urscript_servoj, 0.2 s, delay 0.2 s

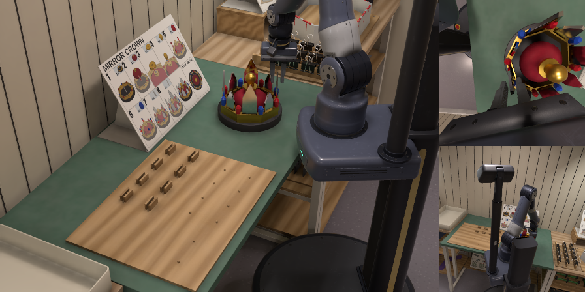R joints 61 26 118 0 36 -145, 207 -268 142, 0 0 -100, 99 -11 0, 20. Torso joints 578. Base. Camera 455 1448 1119, -3 -81 -59, -100 4 -1
servoj([1.0700, 0.4463, 2.0640, -0.0004, 0.6277, -2.5320])
rq_move(208)
set_torso([0.578])
set_base([0.000, 0.000, 0.0000])

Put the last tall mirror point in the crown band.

servoj([1.0649, 0.3242, 1.9717, -0.0003, 0.8423, -2.5271])
